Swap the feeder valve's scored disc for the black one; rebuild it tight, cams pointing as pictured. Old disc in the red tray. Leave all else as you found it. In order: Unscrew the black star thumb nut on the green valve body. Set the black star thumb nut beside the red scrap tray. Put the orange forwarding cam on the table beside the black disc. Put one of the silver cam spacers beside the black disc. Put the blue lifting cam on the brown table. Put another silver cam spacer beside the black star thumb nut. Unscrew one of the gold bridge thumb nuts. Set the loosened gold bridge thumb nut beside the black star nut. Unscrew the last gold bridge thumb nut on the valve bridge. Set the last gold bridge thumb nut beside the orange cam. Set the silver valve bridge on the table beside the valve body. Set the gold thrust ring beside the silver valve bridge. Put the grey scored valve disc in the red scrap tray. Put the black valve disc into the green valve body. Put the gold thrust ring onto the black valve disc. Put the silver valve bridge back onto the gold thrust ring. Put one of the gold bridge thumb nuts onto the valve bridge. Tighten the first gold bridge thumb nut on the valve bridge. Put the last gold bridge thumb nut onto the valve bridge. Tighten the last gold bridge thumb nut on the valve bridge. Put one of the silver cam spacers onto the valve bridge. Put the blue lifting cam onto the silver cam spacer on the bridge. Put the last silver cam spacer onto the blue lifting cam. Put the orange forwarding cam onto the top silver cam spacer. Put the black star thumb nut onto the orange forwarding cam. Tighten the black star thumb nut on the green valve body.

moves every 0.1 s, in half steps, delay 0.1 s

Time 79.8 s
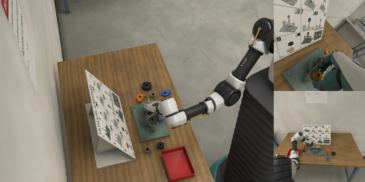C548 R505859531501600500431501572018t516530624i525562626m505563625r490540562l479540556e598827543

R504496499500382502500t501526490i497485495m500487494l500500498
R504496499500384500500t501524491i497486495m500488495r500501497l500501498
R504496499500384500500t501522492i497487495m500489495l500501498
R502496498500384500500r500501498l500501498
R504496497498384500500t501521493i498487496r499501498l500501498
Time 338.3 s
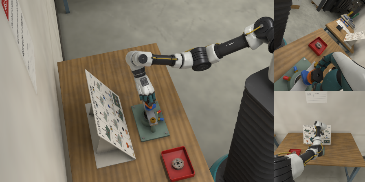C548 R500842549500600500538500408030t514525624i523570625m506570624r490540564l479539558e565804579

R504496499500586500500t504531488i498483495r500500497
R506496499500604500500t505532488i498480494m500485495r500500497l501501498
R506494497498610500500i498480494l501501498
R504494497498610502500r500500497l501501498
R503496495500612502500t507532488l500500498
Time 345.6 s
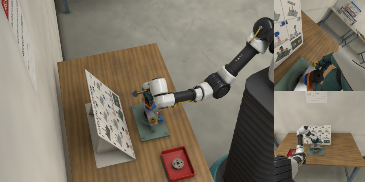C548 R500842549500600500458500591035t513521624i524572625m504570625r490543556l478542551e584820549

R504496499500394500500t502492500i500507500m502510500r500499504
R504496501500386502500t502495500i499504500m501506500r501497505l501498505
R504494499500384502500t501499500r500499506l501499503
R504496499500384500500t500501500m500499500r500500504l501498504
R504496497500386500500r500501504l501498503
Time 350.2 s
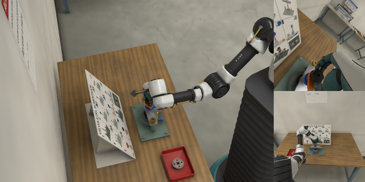C548 R501842549500600500476500597030t509524624i525568625m506569625r490543556l478542551e581817547

R502492498500502500500t500494500i500505500m500506500
R502480498t504489500i500511500m500511500r500499502l500500503
R504464499500496500500t505493500i499507500m500506500r500498506l501498505
R510444498500478500500t505488500i499513500m500512500r500498504l500499503
R522432497500458500500m500508500r500498506l501498504
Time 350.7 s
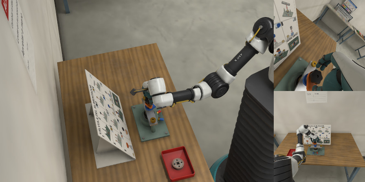C548 R500838549500600500474500597050t512514624i524578625m506579625r490542559l478541555e580816546

R543430491500442500500t502494500r500499505l501498503
R563438488500434500500r500499505
R575456488502436500500r500500502l500500502
R573474488502444500500r500500501
R555488489500460500500l500500501
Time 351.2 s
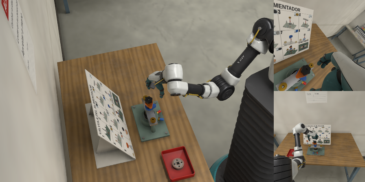C548 R513824547500600500431500572065t515507624i524587625m506586625r490540565l479539559e592825547

R537494492500474500500
R519496495500486498500
hold
hold
hold
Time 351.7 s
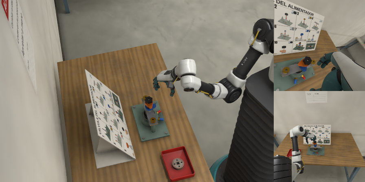C548 R519823546500600500420500559065t515507624i524587625m506586625r490540566l479539559e596828548

hold
hold
hold
hold
hold
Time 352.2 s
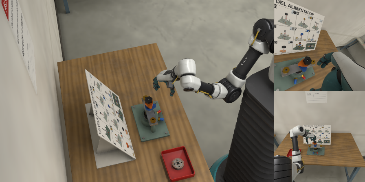C548 R519823546500600500420500560065t515507624i524587625m506586625r490540566l479539559e596828548

hold
hold
hold
hold
hold
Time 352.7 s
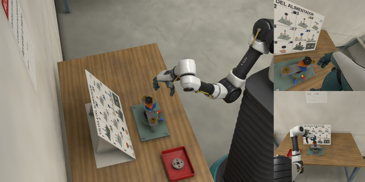C548 R519823546500600500420500560065t515507624i524587625m506586625r490540566l479539559e596828548

done
